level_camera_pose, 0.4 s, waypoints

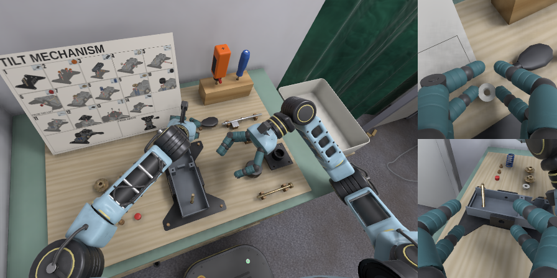R 117 542 229, -75 42 -51, -57 0 82, 59, tips 19 -38 131, 19 37 131, -19 38 131, -19 -38 131. L -9 635 397, 13 71 70, 98 0 -18, 9, tips 19 15 130, 19 -10 129, -19 -18 131, -19 17 131. Base. Camera 692, 9 87 48, 99 -11 0
R529635307425542449443500582059t500500500i500500500m500500500r500500500 L498659349513571570598500482009t500500500i500500500m500500500r500500500 B500500500

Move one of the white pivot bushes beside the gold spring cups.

R529636307425543449443500582060r500499500 L495652348510572569599500486009m500507498r500493498
